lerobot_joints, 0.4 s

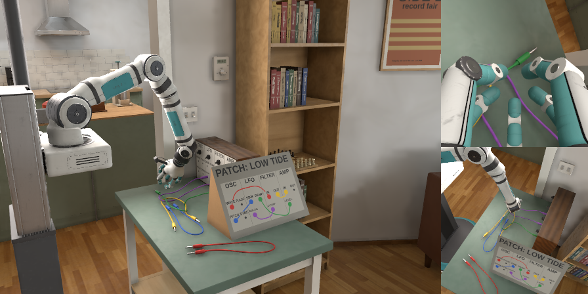R joints -15 62 96 63 46 -54, 501 289 96, -22 61 -76, 96 26 -8, 37, tips 0 -26 146, 26 -8 146, 16 22 146, -16 22 147, -26 -9 146. Torso joints 795. Base. Camera -113 -1311 735, 48 83 -27, 86 -50 -1
{"j1.pos": -15.2, "j2.pos": 62.4, "j3.pos": 96.4, "j4.pos": 63.4, "j5.pos": 46.3, "j6.pos": -53.7, "grip.pos": 24, "thumb_x.pos": 0.0, "thumb_y.pos": -26.4, "thumb_z.pos": 146.2, "index_x.pos": 25.9, "index_y.pos": -8.2, "index_z.pos": 146.4, "middle_x.pos": 15.6, "middle_y.pos": 21.6, "middle_z.pos": 146.3, "ring_x.pos": -15.8, "ring_y.pos": 21.8, "ring_z.pos": 146.6, "little_x.pos": -26.0, "little_y.pos": -8.5, "little_z.pos": 146.2, "t1.pos": 795.5, "forward.pos": 0.0, "left.pos": 0.0, "turn_left.pos": 0.0}

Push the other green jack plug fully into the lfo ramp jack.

{"j1.pos": -15.0, "j2.pos": 62.6, "j3.pos": 101.0, "j4.pos": 78.5, "j5.pos": 45.5, "j6.pos": -52.8, "grip.pos": 23, "thumb_x.pos": 0.0, "thumb_y.pos": -26.2, "thumb_z.pos": 146.2, "index_x.pos": 25.4, "index_y.pos": -8.0, "index_z.pos": 146.4, "middle_x.pos": 15.3, "middle_y.pos": 21.1, "middle_z.pos": 146.3, "ring_x.pos": -15.5, "ring_y.pos": 21.1, "ring_z.pos": 146.6, "little_x.pos": -25.2, "little_y.pos": -8.4, "little_z.pos": 146.2, "t1.pos": 795.5, "forward.pos": -0.1, "left.pos": 0.0, "turn_left.pos": 0.0}
